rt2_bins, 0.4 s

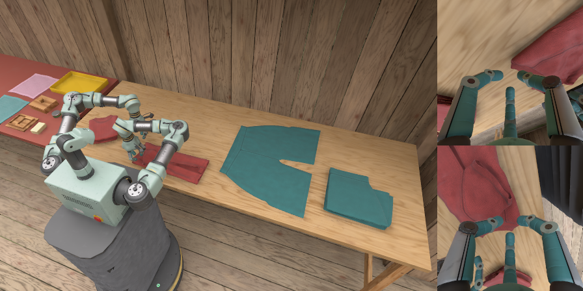R 356 49 76, 7 0 -100, -65 76 -5, 29, tips 0 -23 147, 20 11 147, -20 11 147. L 496 112 75, -7 -1 -100, -17 -98 2, 30, tips 0 23 147, 20 -11 146, -20 -11 147. Base. Camera -393 -761 1226, 62 26 -74, 36 -93 -3

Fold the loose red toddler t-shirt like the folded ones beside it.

0 127 142 120 129 126 106 201 128 128 128 128 128 128 128 128 128 129 117 120 125 130 85 202 128 128 128 128 128 128 128 128 128 128 128 128
